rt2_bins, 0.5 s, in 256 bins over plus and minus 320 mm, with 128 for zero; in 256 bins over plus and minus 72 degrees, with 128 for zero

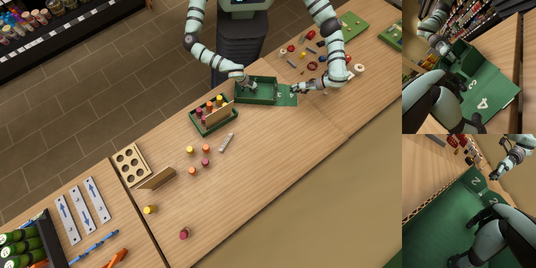R 524 16 14, 0 1 -100, 22 98 1, 38, tips 12 1 104, 14 67 105, 5 37 62. L 554 268 37, -2 -14 -99, 11 98 -14, 28, tips 13 -11 90, 13 -68 91, 5 -36 63. Base. Camera 1104 -209 956, -32 -6 -95, 0 100 -6

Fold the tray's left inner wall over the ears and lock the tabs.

0 128 128 127 128 128 128 156 128 130 128 128 131 128 128 128 128 128 125 114 129 128 128 164 128 128 128 128 128 128 128 128 128 128 128 128
